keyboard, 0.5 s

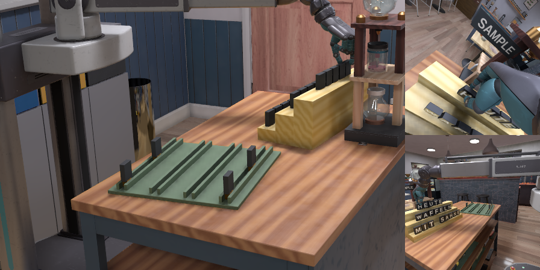R 411 478 1999, 1 100 0, 81 -1 -59, 6, tips 15 29 122, 15 66 123, 7 34 80, -8 30 75, -18 31 67. Camera 664, -2 33 94, 100 5 0

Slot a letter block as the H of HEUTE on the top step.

> a32 r31 w18 k1 e6 l1 z27 thumb 0 -17 0 index 0 17 0 middle 0 1 4 ring 0 0 2
